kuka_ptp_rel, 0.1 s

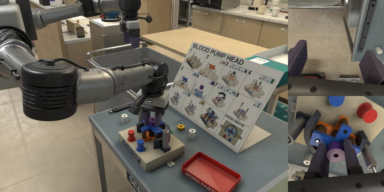R joints 111 78 -122 112 90 -78 -12, 429 -449 113, 0 0 -100, -71 71 0, 28. L joints 97 14 -84 89 96 -98 75, 519 -8 250, 0 0 -100, 0 -100 0, 94. Torso joints 323. Base. Camera 156 -1045 563, 33 81 -48, 92 -38 -1

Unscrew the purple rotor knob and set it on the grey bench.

R: PTP_REL {A1 0.22, A2 -0.05, A3 -0.37, A4 -0.03, A5 0.02, A6 0.20, A7 -11.89}
R: GRIP(0.2)
L: PTP_REL {A1 -0.06, A2 0.01, A3 -0.03, A4 0.03, A5 -0.05, A6 0.05, A7 0.01}
